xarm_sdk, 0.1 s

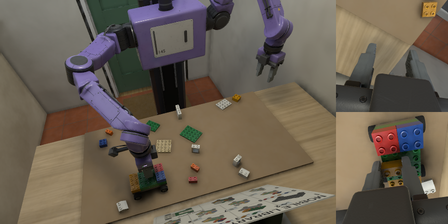R 618 -263 89, 0 0 -100, 100 -3 0, 30. L 396 328 177, 0 0 -100, -95 -30 0, 48. Base. Camera 1011 -232 754, -69 13 -71, 28 96 -10
right.set_servo_cartesian([617.5, -262.7, 89.2, 179.8, 0.2, 88.5])
right.set_gripper_position(276)
left.set_servo_cartesian([396.1, 328.0, 176.6, 179.9, 0.1, -72.3])
left.set_gripper_position(438)
base.move(0.0, 0.0, 0.0)

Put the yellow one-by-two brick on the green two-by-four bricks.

right.set_servo_cartesian([616.6, -263.0, 83.1, 179.7, 0.1, 88.4])
right.set_gripper_position(187)
left.set_servo_cartesian([396.2, 328.1, 176.6, 179.9, 0.1, -72.3])
